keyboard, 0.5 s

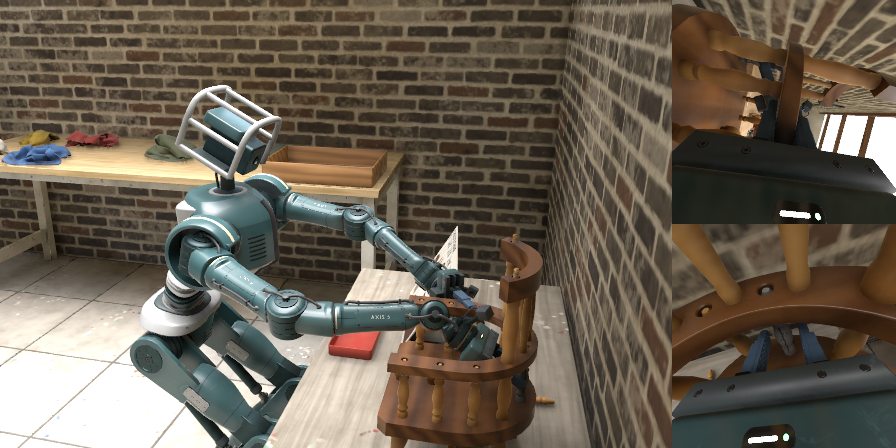R 370 698 1118, 82 48 -32, -37 0 -93, 40. L 297 640 1285, 30 0 -95, 0 -100 0, 20. Base. Camera 965, 0 32 95, 100 0 0

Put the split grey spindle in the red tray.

R> x40 L> r30 k1 l1 x20
